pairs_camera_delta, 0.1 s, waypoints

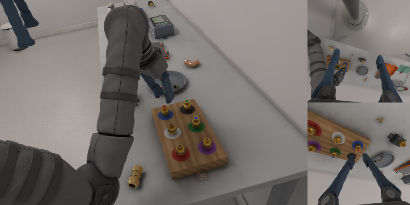R 30 -24 669, 34 55 76, -73 -36 59, 27. L -302 -172 546, 13 77 63, -33 -56 76, 124. Camera 522, -13 -77 -63

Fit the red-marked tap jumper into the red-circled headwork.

R: position x=+6 y=+27 z=+23 grip=+1 | L: position x=+0 y=+0 z=+0
